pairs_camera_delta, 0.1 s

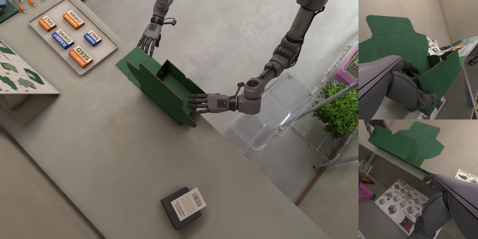R -135 -340 1362, -18 83 53, -20 50 -84, 96, tips 15 -37 107, 29 131 106, 5 132 107, -19 130 105, -44 121 87. L 88 -87 1164, -64 -3 76, 76 2 64, 66, tips 36 -19 124, 25 -100 125, 5 -100 126, -16 -106 120, -41 -107 90. Base. Camera 1961, 13 -30 -95

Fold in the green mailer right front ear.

R: position x=-15 y=+13 z=-4 rotation rx=+0.5 ry=-1.3 rz=-1.2 thumb thumb_x=+0 thumb_y=-1 thumb_z=+0 index index_x=+0 index_y=+1 index_z=-1 middle middle_x=+0 middle_y=+0 middle_z=-1 ring ring_x=-1 ring_y=+3 ring_z=-3 little little_x=-1 little_y=+3 little_z=-4 | L: position x=+3 y=+1 z=+5 rotation rx=+1.1 ry=+0.8 rz=-0.5 grip=+1 thumb thumb_x=+0 thumb_y=+0 thumb_z=+0 index index_x=+0 index_y=+0 index_z=+0 middle middle_x=+0 middle_y=+1 middle_z=+0 ring ring_x=+1 ring_y=+9 ring_z=+2 little little_x=+0 little_y=+0 little_z=+0 | base forward=+0 left=+0 turn_left=+0.0
